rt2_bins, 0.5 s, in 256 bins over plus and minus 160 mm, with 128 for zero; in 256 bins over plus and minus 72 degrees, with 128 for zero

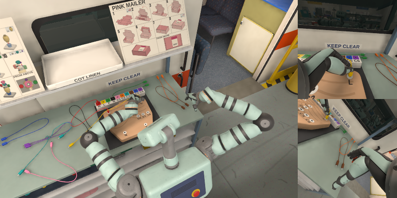R 439 -316 141, 0 0 -100, 100 0 0, 81, tips 13 -10 103, 18 89 104, 3 90 105. L 673 -66 93, 25 -73 -64, -96 -27 -7, 0, tips 13 -33 105, 14 -45 106, 6 -37 54. Base. Camera -134 243 1096, 58 -27 -76, -44 -90 -2

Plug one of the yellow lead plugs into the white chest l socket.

0 128 128 128 128 128 128 0 128 128 128 128 128 128 128 128 128 128 128 122 128 128 128 254 128 128 128 128 128 128 128 128 128 128 128 128
